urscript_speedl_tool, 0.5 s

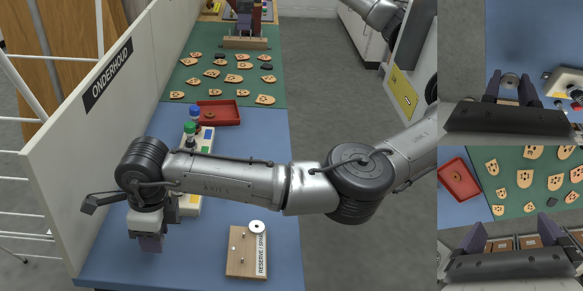R 86 366 1125, 0 100 0, 10 0 99, 94. L -114 540 422, 0 100 0, 10 0 100, 34. Camera 608, 1 61 79, 100 -1 0

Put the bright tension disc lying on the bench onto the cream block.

speedl(in_tool([0.000, 0.000, 0.000, 0.00, 0.00, 0.00]), a=5) # right
rq_move(0) # right
speedl(in_tool([-0.010, 0.173, -0.125, 0.00, 0.00, 0.00]), a=5) # left
rq_move(254) # left
